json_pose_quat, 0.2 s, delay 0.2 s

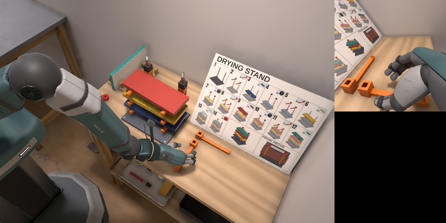R 519 460 47, 4 74 -67, 100 -5 0, 45, tips 15 17 124, 24 77 126, 6 77 125. Base. Camera 726 40 874, -35 50 -79, 82 57 1
{"arm": {"position": [0.519, 0.460, 0.047], "rotation": [0.279, -0.661, -0.631, -0.295], "gripper": 0.045, "thumb": [0.015, 0.017, 0.124], "index": [0.024, 0.077, 0.126], "middle": [0.006, 0.077, 0.125]}, "base": [0.000, 0.000, 0.000]}

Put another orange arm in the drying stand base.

{"arm": {"position": [0.522, 0.477, 0.044], "rotation": [0.281, -0.657, -0.635, -0.294], "thumb": [0.015, 0.016, 0.124]}}
